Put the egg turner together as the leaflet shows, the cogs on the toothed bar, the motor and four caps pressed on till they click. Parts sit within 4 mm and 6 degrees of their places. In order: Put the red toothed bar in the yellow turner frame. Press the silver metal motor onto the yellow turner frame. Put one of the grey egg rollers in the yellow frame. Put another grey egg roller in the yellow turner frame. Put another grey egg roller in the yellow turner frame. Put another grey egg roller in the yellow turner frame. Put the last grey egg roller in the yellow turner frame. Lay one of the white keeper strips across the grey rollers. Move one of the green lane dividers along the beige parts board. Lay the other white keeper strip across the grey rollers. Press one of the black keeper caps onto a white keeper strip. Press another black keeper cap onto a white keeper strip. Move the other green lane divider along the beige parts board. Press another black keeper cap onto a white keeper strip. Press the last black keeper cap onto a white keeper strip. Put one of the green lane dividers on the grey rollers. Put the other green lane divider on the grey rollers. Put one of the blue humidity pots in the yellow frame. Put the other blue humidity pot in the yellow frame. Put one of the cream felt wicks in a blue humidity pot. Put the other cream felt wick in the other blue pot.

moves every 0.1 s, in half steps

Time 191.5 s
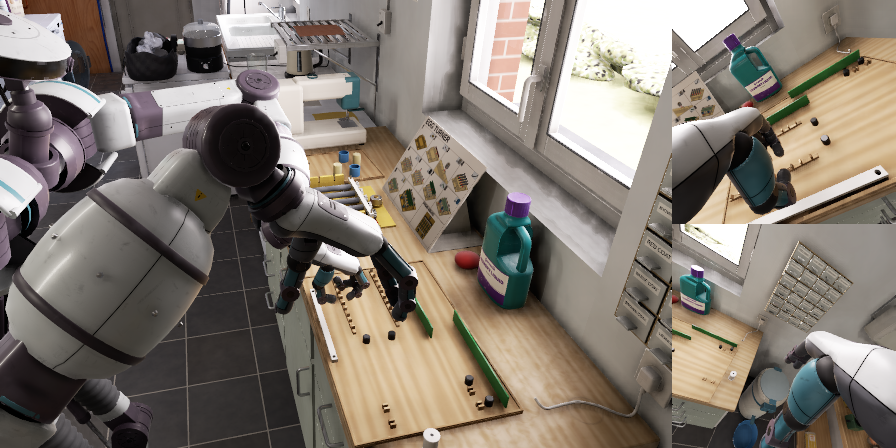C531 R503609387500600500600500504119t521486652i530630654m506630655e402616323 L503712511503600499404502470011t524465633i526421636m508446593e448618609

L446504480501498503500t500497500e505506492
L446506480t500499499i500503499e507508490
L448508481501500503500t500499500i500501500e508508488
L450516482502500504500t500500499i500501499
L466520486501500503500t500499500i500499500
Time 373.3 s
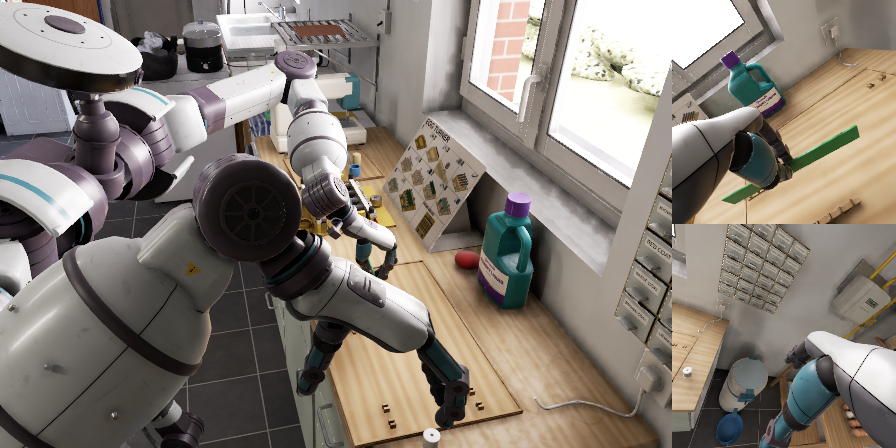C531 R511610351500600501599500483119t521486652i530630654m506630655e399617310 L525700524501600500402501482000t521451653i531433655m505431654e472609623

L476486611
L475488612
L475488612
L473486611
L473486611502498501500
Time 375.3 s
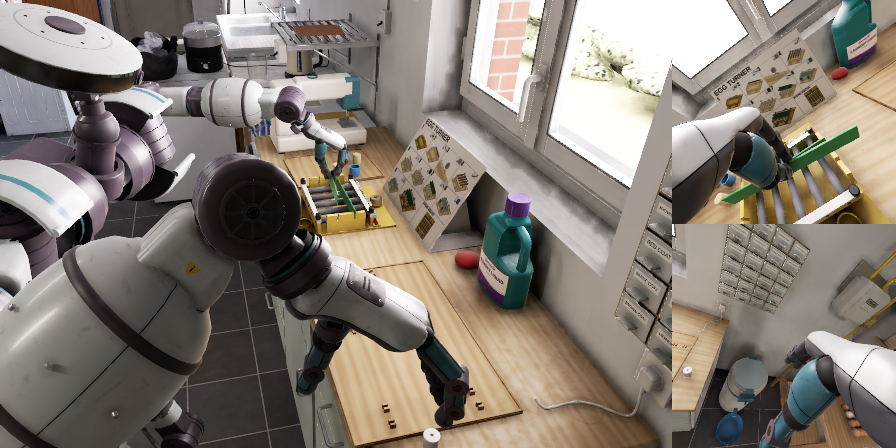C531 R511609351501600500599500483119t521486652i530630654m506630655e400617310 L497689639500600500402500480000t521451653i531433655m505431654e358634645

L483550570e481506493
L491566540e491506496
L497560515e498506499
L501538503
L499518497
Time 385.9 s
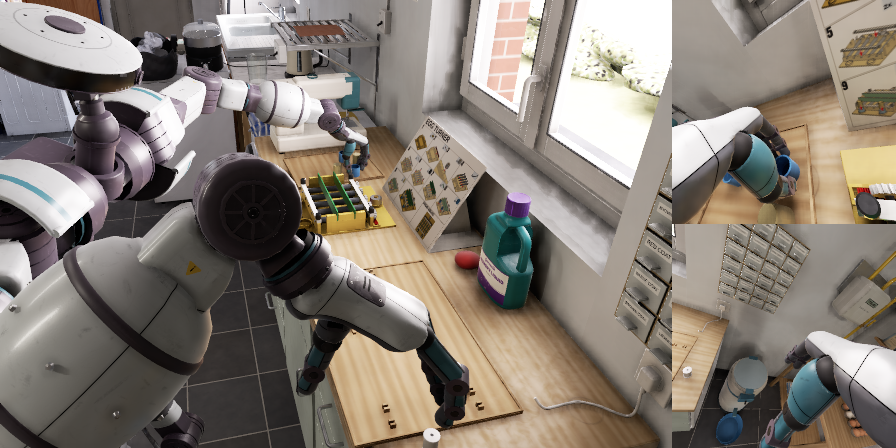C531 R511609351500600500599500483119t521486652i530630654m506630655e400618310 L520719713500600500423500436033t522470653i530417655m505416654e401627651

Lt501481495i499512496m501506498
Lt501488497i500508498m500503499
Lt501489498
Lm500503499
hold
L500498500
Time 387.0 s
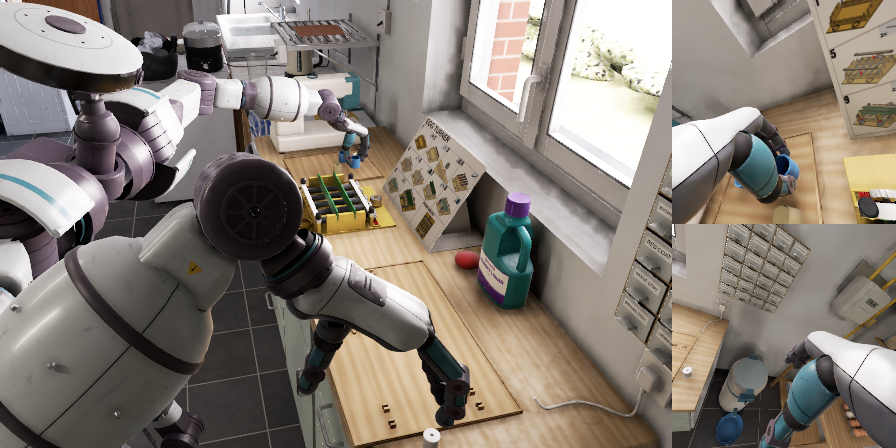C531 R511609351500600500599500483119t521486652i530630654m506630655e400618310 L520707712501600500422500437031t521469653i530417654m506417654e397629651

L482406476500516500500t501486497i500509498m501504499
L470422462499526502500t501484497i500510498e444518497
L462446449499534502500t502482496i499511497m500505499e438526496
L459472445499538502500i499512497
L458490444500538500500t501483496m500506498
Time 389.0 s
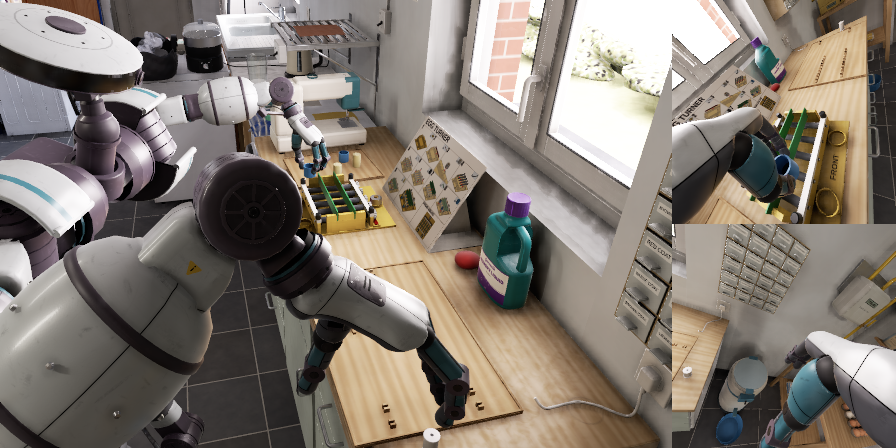C531 R511609351500600500599500483119t521486652i530630654m506630655e400618310 L479692656501600501418500557030t521468653i530417655m506417654e354645641

L461502442498538503500e487504494
L463502443498538503500e493506496
L465502444499540502500e493506496
L466502445497538501500
L469502444497538501500
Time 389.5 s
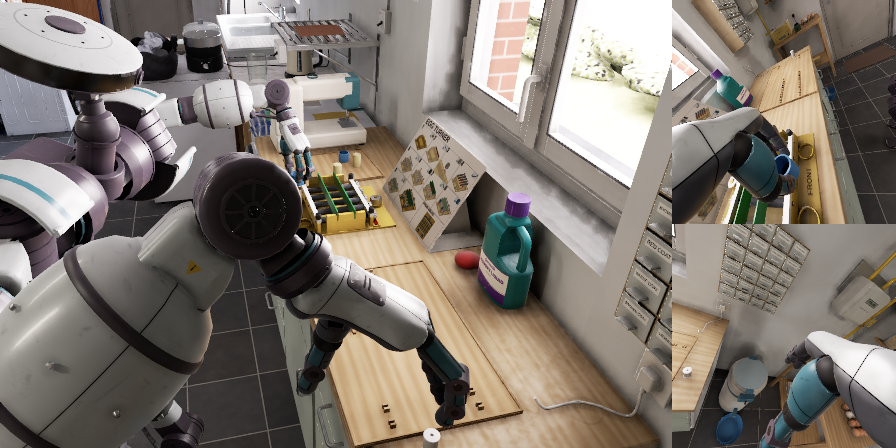C531 R511609351500600500599500483119t521486652i530630654m506630655e400618310 L470692642501600500442500581030t521468653i530417655m506417654e351647639

L475502446498538503500
L481502448498540503500e515496507
L490502449499540502500e521500509
L498504451499538502500
L519504455499538502500
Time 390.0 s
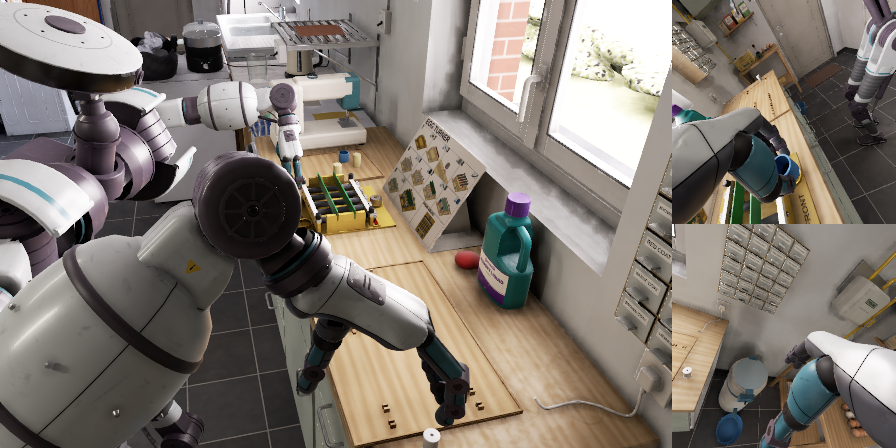C531 R511609351501600500599499483119t521486652i530630654m506630655e400617310 L467692629501600500473500596030t521468653i530417655m506417654e354646641

L536516463499536502500
L546542470499532502500e570488524
L541572477499526502500e566492519
L526584486499516502500e545494512
L510578495500508500500e523500505
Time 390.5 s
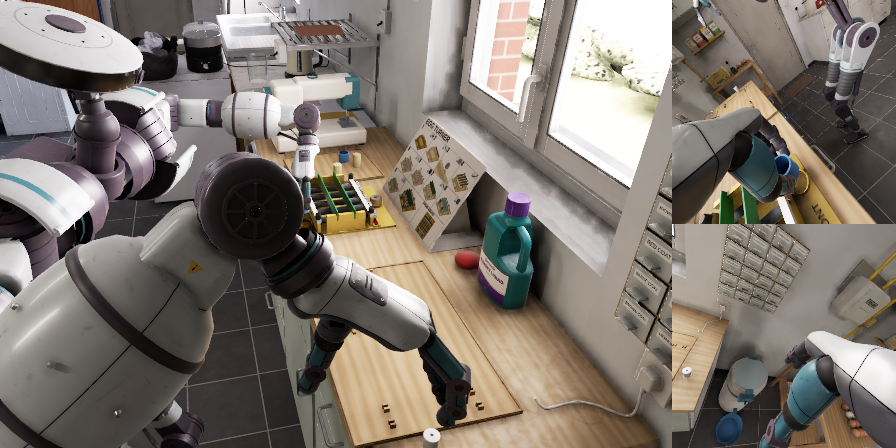C531 R511609351500600500599500483119t521486652i530630654m506630655e400617310 L476707623499600499495500600030t521468653i530417655m506417654e369642646

L500558500
L498534499
L501514498
hold
hold
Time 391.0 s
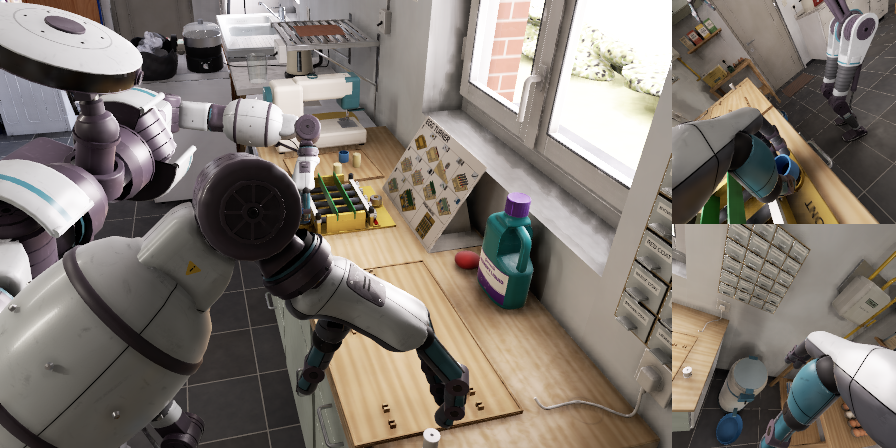C531 R511609351500600500599500483119t521486652i530630654m506630655e400618310 L476714623499600500496500600030t521468653i530417655m506417654e371643647

hold
hold
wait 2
L502500501
L504504505
L506506506
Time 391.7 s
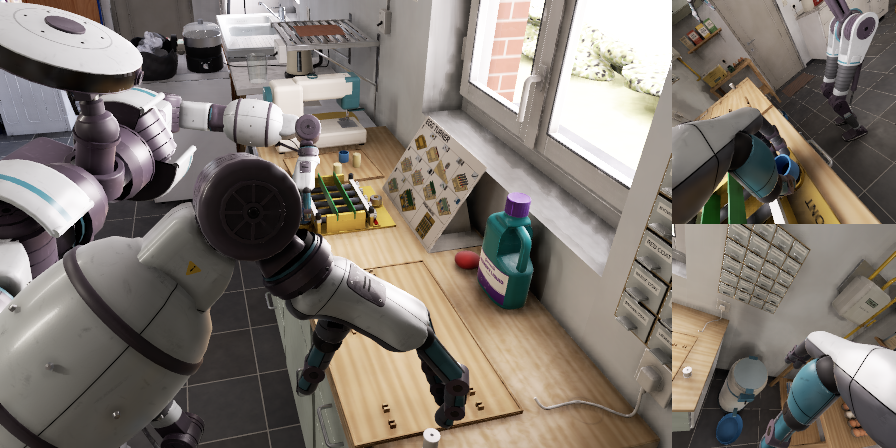C531 R511609351500600500599500483119t521486652i530630654m506630655e400618310 L476714623499600500496500600030t521468653i530417655m506417654e371643647

L506508506501502498500
L503508502
L502510501
L500512500
L500512500
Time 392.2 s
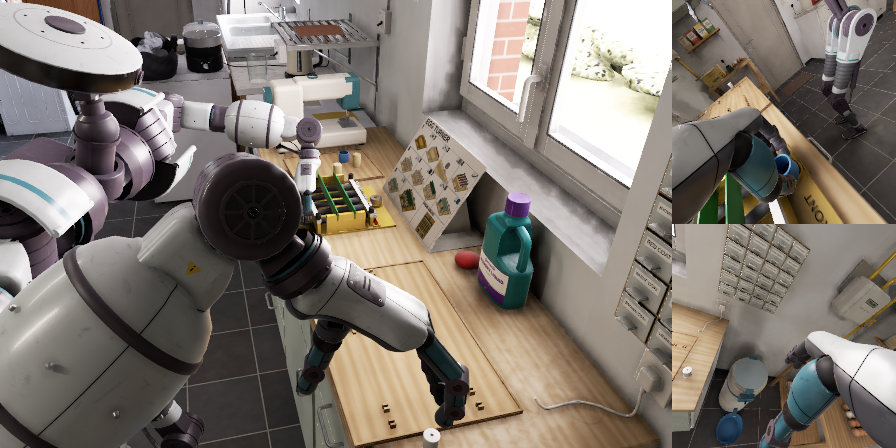C531 R511609351500600500599500483119t521486652i530630654m506630655e400618310 L477717624500600500497500600030t521468653i530417655m506417654e372642647

L500500500
hold
hold
hold
hold
hold
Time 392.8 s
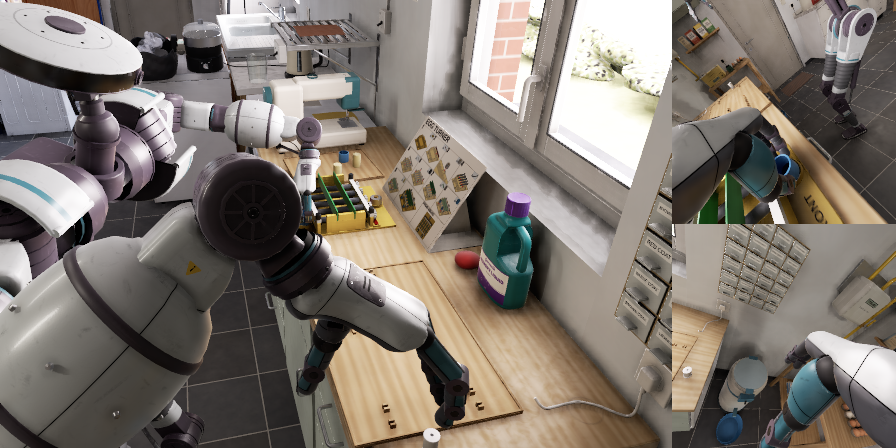C531 R511609351500600500599500483119t521486652i530630654m506630655e400618310 L477716624500600500497500600030t521468653i530417655m506417654e372642647

hold
L501498503502498501500
L502496504
L504500505
L502506504
L500500500
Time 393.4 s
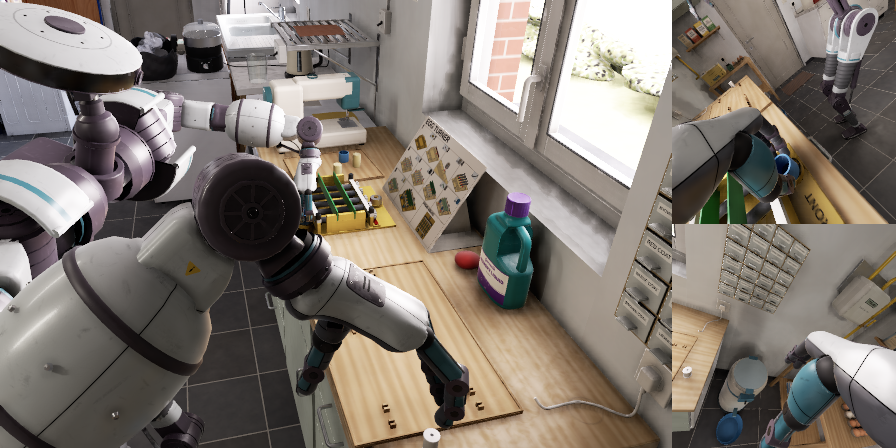C531 R511609351500600500599500483119t521486652i530630654m506630655e400618310 L477716624500600501496499600030t521467653i530417655m506417654e373642647

L501500503
hold
hold
hold
hold
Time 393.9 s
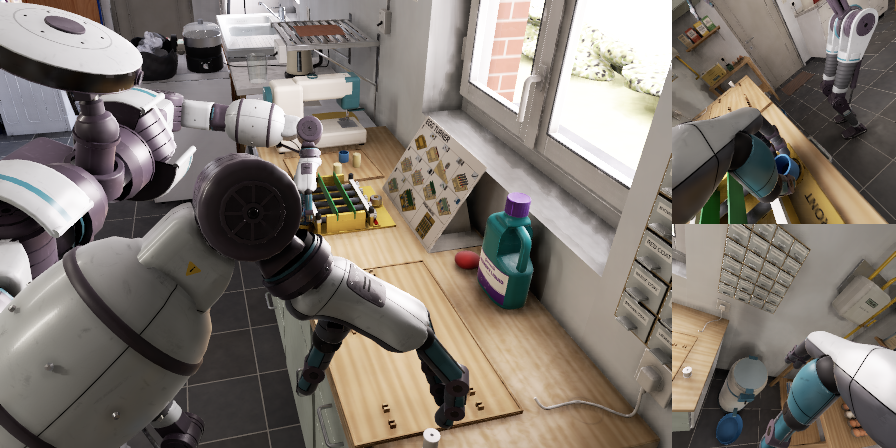C531 R511609351500600500599500483119t521486652i530630654m506630655e400618310 L477716624500600501496499600030t521468653i530417655m506417654e373642647

hold
L501500503
L498500506
L498504506500502500500
L499508502
L500500500500500500500
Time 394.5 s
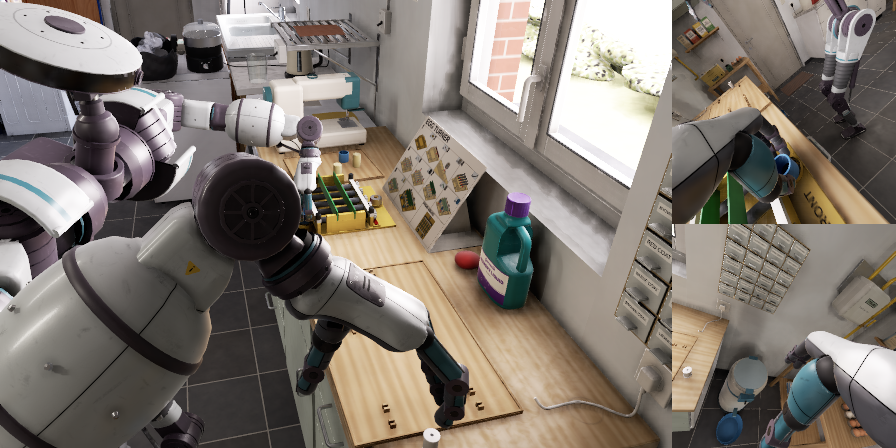C531 R511609351500600500599500483119t521486652i530630654m506630655e400618310 L477716625500600501497499600030t521468653i530417655m506417654e373641647

hold
hold
hold
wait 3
L500498500
L500494500
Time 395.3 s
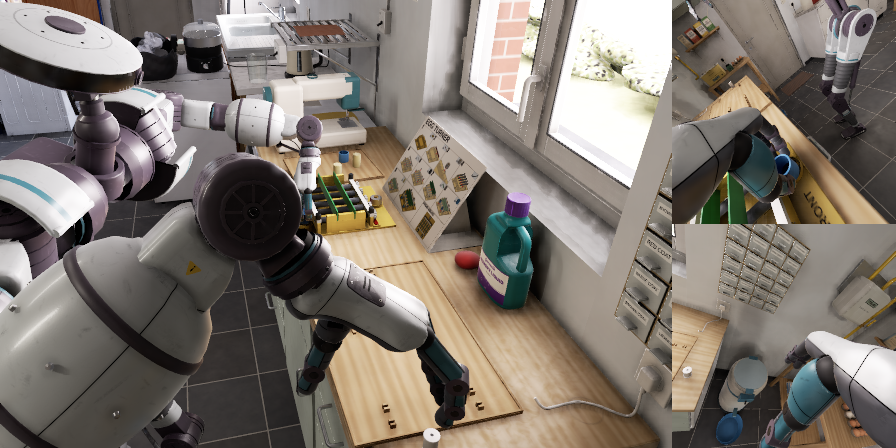C531 R511609351500600500599500483119t521486652i530630654m506630655e400618310 L477716625500600501496499600030t521468653i530417655m506417654e373641647

L500490500
L500490500
hold
L498498499
hold
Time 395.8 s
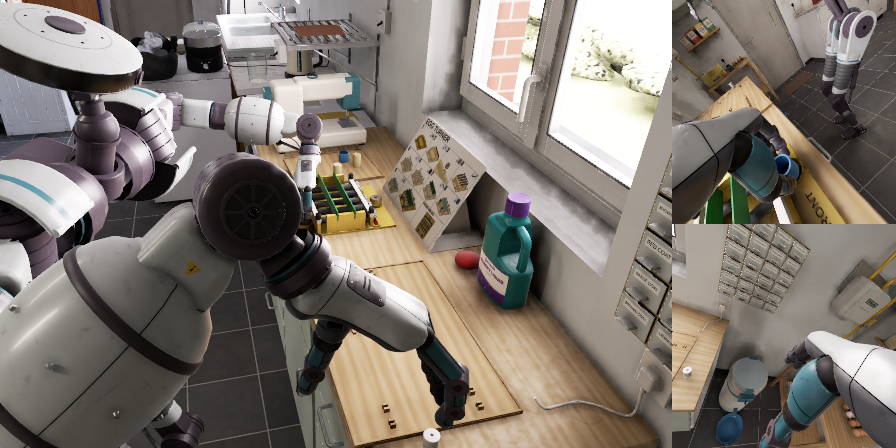C531 R511609351500600500599500483119t521486652i530630654m506630655e400618310 L477714625500600501496499600030t521468653i530417655m506417654e372641647

L500500500
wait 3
L498500499499500502500
L498502496
L498506496501500503500
L498510496
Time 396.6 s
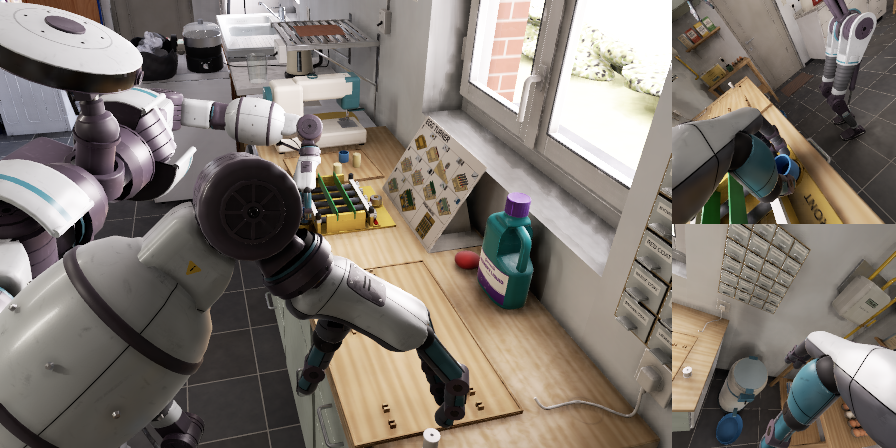C531 R511609351500600500599500483119t521486652i530630654m506630655e400618310 L476715625498600501496499600030t521468653i530417655m506417654e373641647

L498510499
L500510500
L502510501
L500500500
hold
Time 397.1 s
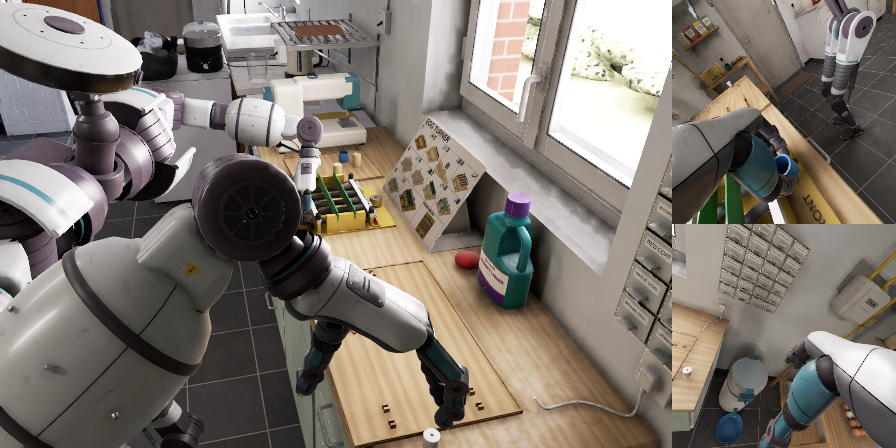C531 R511609351500600500599500483119t521486652i530630654m506630655e400618310 L476716624498600501496499600030t521468653i530417655m506417654e373640647

hold
hold
hold
hold
L500496500
L502492501
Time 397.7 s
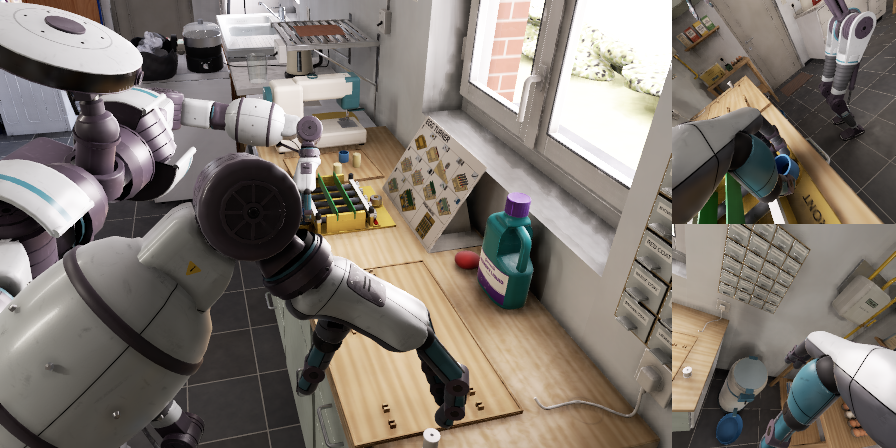C531 R511609351500600500599500483119t521486652i530630654m506630655e400618310 L476715624498600501496499600030t521468653i530417655m506417654e373640647

L500490500
L500490500
hold
hold
L500500500
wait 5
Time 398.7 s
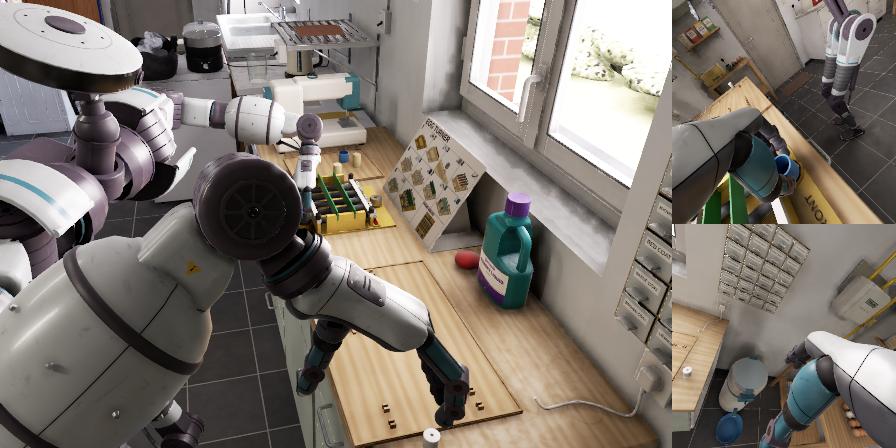C531 R511609351500600500599500483119t521486652i530630654m506630655e400618310 L476714624498600501496499600030t521468653i530417655m506417654e373640647

L500504500499500497500
L500508500
L500510500
L500510500
L500510500
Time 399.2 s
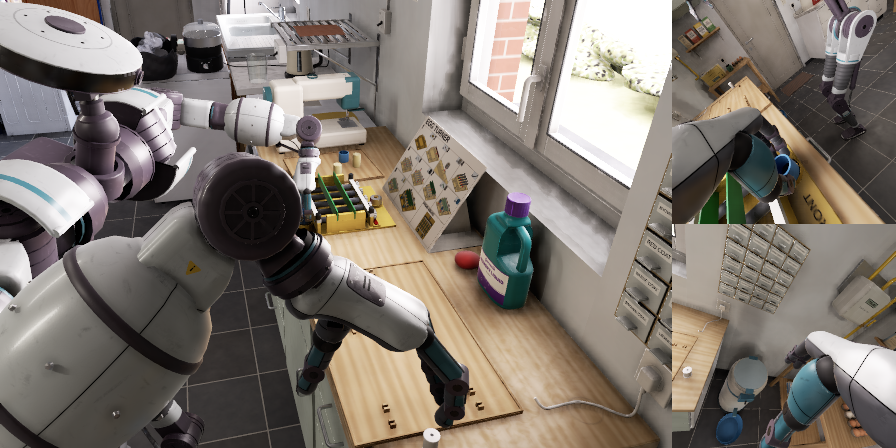C531 R511609351500600500599500483119t521486652i530630654m506630655e400618310 L476716624499600500496499600030t521468653i530417655m506417654e372640647

L500510500
L499512502
L499500502
Lt503484496
hold
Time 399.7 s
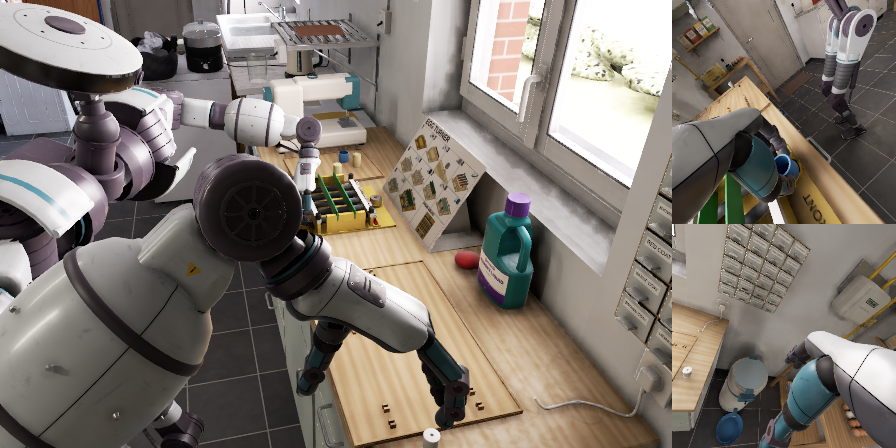C531 R511609351500600500599500483119t521486652i530630654m506630655e400618310 L476716624500600501496499600030t521467653i530417655m506416654e372640647

hold
hold
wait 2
L501500503
hold
L501504503
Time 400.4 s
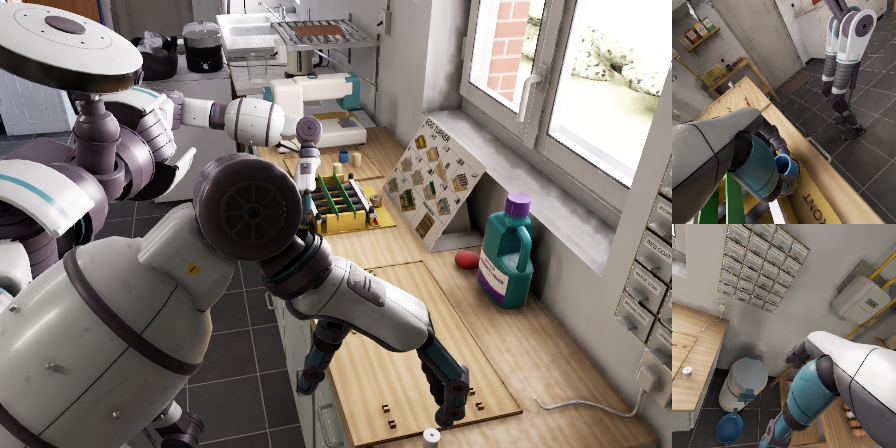C531 R511609351500600500599500483119t521486652i530630654m506630655e400618310 L476716624500600500496500600030t522467653i530417655m506417654e372640647

L501508503
L501512503
L499500502
hold
L501500503
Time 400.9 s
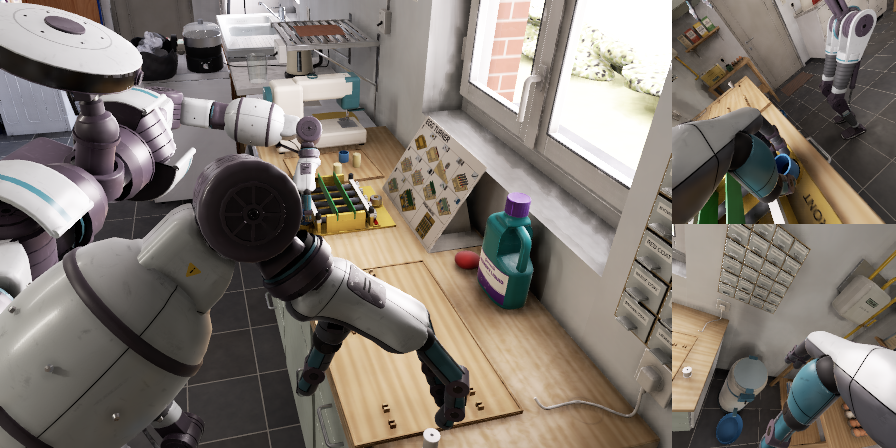C531 R511609351500600500599500483119t521486652i530630654m506630655e400618310 L476716624500600501496499600030t522467653i530417655m506416654e372640647

hold
hold
hold
hold
L500500500
L499502497
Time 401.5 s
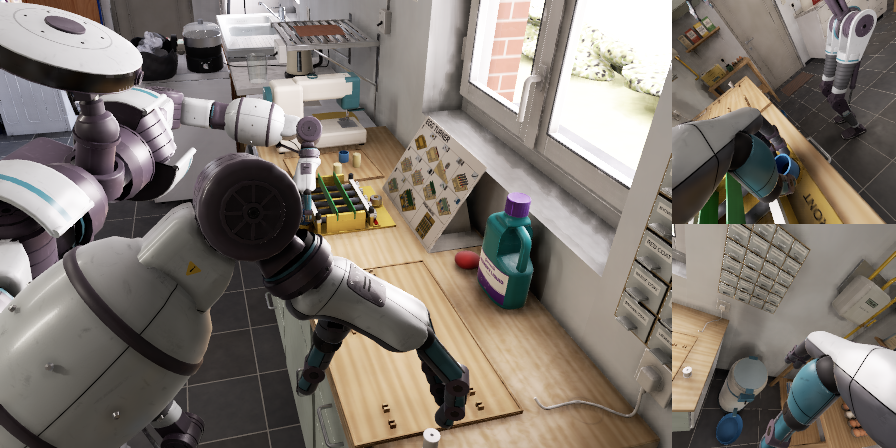C531 R511609351500600500599500483119t521486652i530630654m506630655e400618310 L476716624499600501496499600030t522467653i530417655m506417654e373639648

L499506497
L500510500
L500512500
L500500500
hold
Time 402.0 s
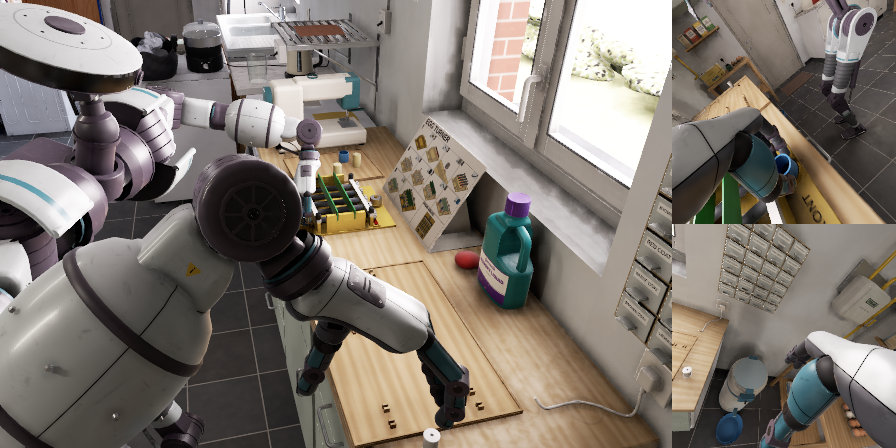C531 R511610351500600500599500483119t521486652i530630654m506630655e400618310 L476717624499600501496499600030t522467653i530417655m506417654e373639648

L499494502
Lt500484496
hold
hold
L502496501
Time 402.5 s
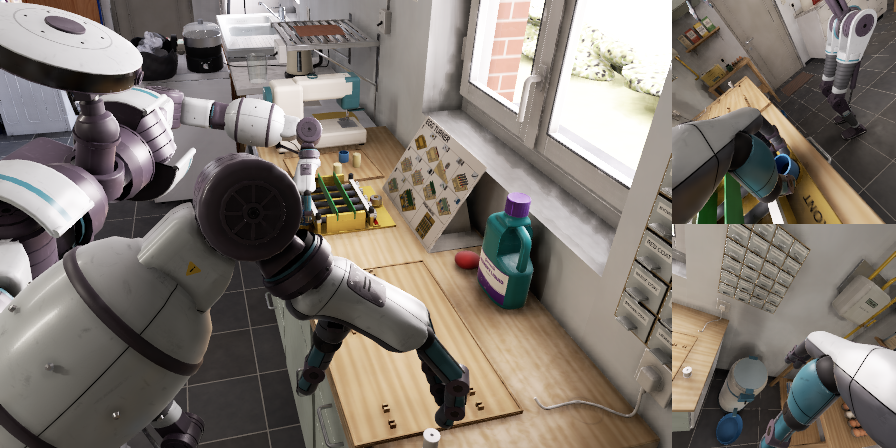C531 R511609351500600500599500483119t521486652i530630654m506630655e400618310 L476716624500600500496500600030t521467653i530417655m506416654e373639648

L500490500
L500488500
L500488500
L500492500
hold
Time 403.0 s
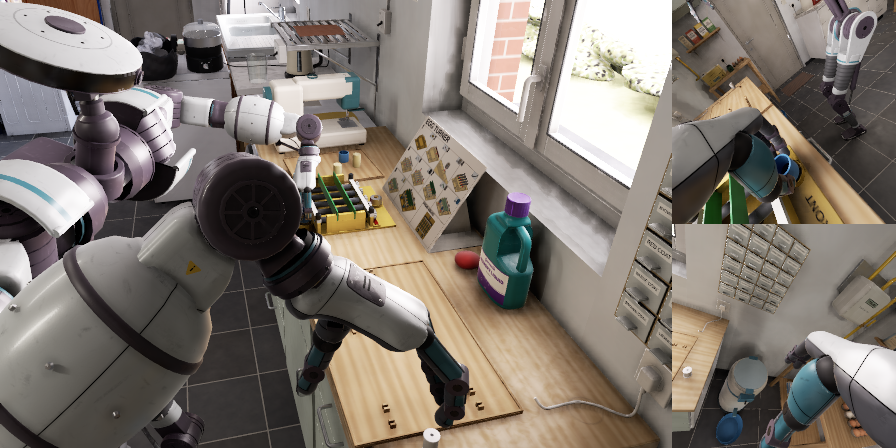C531 R511609351500600500599500483119t521486652i530630654m506630655e400618310 L476714624500600501496499600030t521467653i530417655m506416654e372639648

hold
hold
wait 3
L500502500499500502500
L502506501498500503500
L501508503
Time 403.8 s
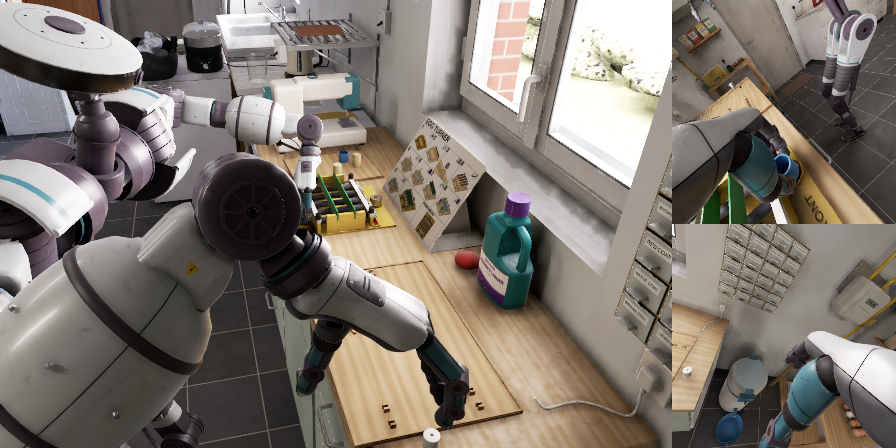C531 R511609351500600500599500483119t521486652i530630654m506630655e400618310 L476715624498600500496500600030t521467653i530417655m506416654e373638648

L499510502
L500512500
L500512500
L500510500
L500500500
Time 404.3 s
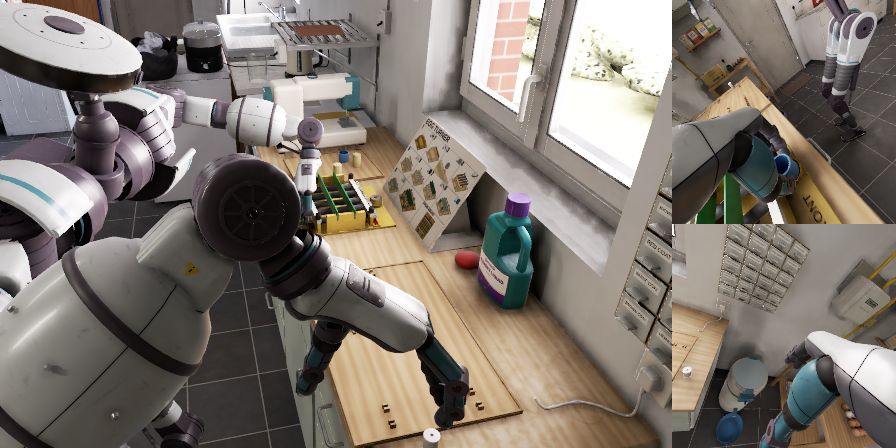C531 R511609351500600500599500483119t521486652i530630654m506630655e400618310 L476717624498600500496500600030t521467653i530417655m506416654e374638648

hold
hold
L499500502
hold
hold
hold
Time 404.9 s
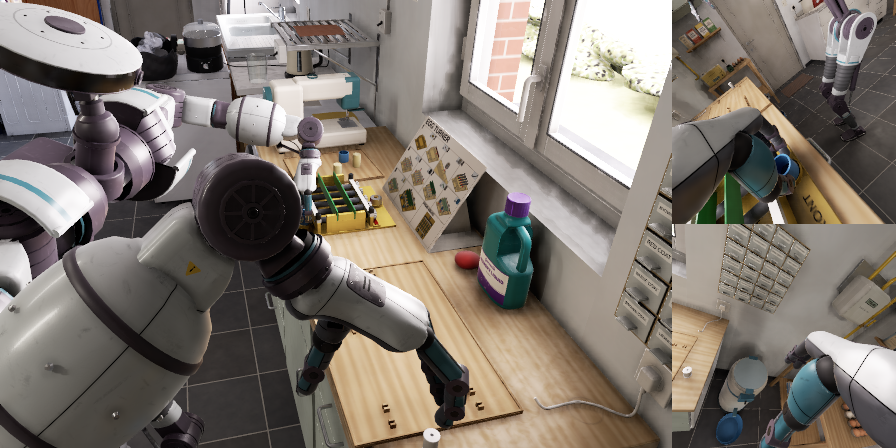C531 R511609351500600500599500483119t521486652i530630654m506630655e400618310 L476716624498600500496500600030t521467653i530417655m506416654e374638648

hold
hold
L500502500
L500506500
L502510501
L501514503
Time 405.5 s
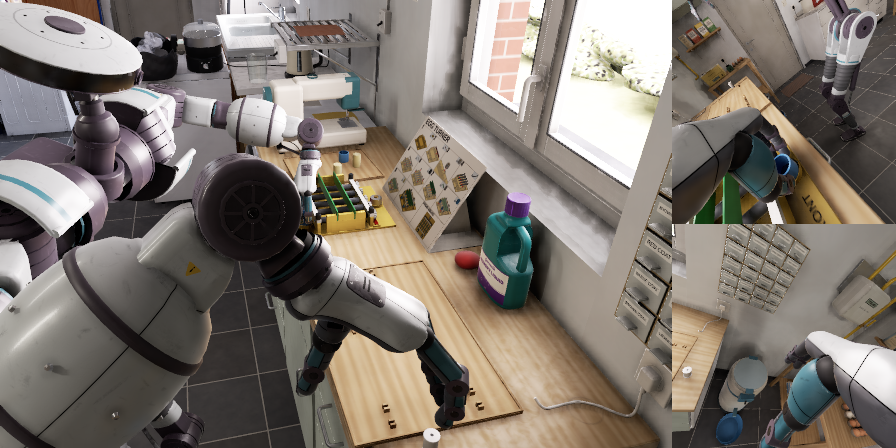C531 R511609351500600500599500483119t521486652i530630654m506630655e400618310 L476718624498600500496500600030t521467653i530417655m506416654e374638648

L500496500
L500490500
hold
hold
hold
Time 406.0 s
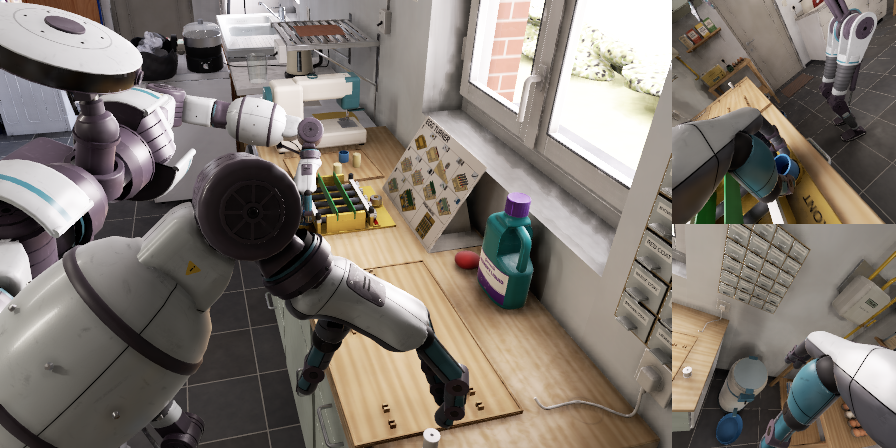C531 R511609351500600500599500483119t521486652i530630654m506630655e400618310 L476717624498600499496500600030t521467653i530417655m506416654e374638648

Lt502485496
hold
L502498501
L503500499503500499500
L501504498
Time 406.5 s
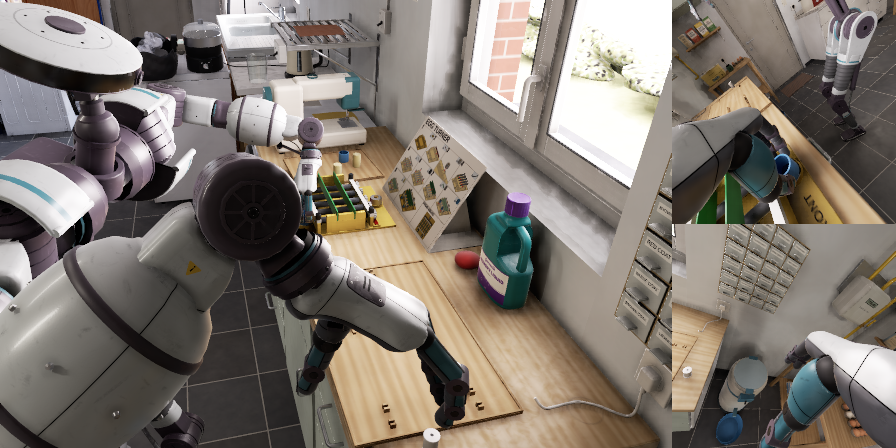C531 R511609351500600500599500483119t521486652i530630654m506630655e400618310 L477717624498600500496500600030t521467653i530417655m506416654e374638648

L500508500
L499510502
L500510500
L500510500
L502508501
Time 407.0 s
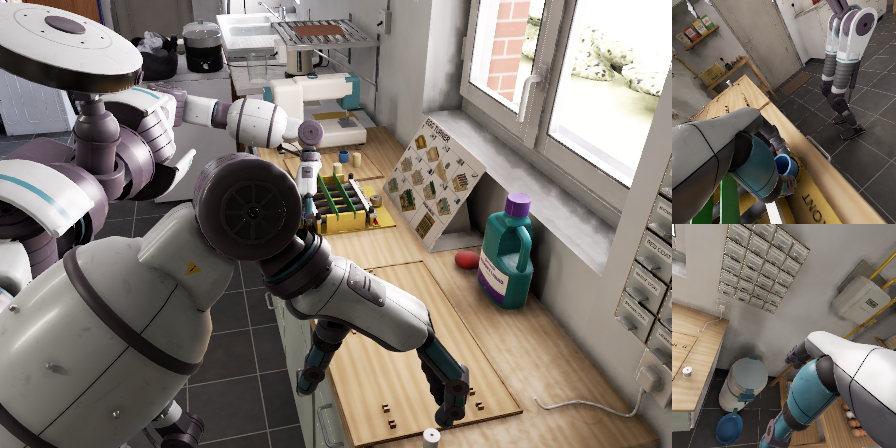C531 R511609351500600500599500483119t521486652i530630654m506630655e400618310 L477719624498600501496499600030t521468653i530417655m506417654e375637648

L499506502
L500500500
hold
hold
hold
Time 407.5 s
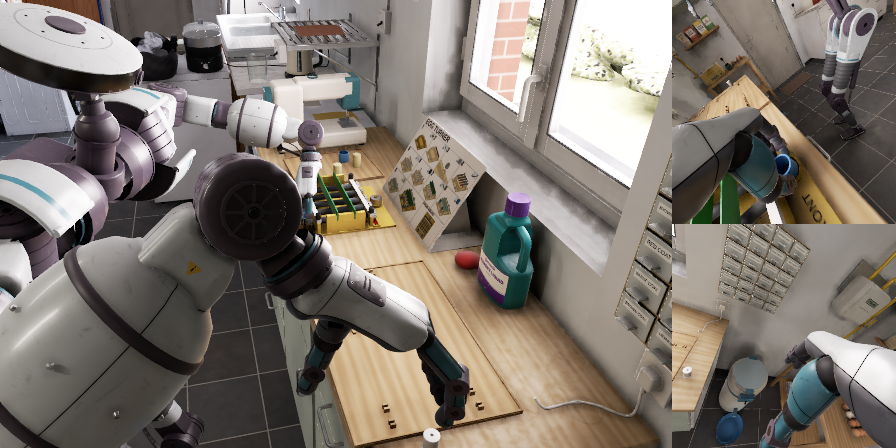C531 R511609351500600500599500483119t521486652i530630654m506630655e400618310 L477719624498600501496499600030t522468653i530417655m506417654e375637648

hold
hold
Lt501492498i499506498m500503499
Lt500499500i500501500m500501500
Lt500501500i500499500m500499500
